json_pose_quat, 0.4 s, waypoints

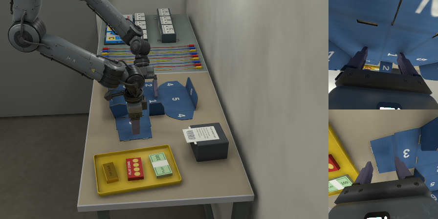R 278 -246 52, -1 9 -100, -6 99 9, 63. L 333 9 21, 3 -63 -78, 100 4 0, 84. Base. Camera 254 -1438 913, 9 83 -56, 99 -11 0
{"right": {"position": [0.278, -0.246, 0.052], "rotation": [0.002, 0.030, -0.999, -0.044], "gripper": 0.063}, "left": {"position": [0.333, 0.009, 0.021], "rotation": [0.240, 0.652, 0.682, -0.230], "gripper": 0.084}, "base": [0.000, 0.000, 0.000]}

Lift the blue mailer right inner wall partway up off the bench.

{"right": {"position": [0.277, -0.246, 0.019], "rotation": [0.002, 0.030, -0.999, -0.043]}, "left": {"position": [0.328, 0.009, 0.011], "rotation": [0.235, 0.653, 0.684, -0.226], "gripper": 0.085}}
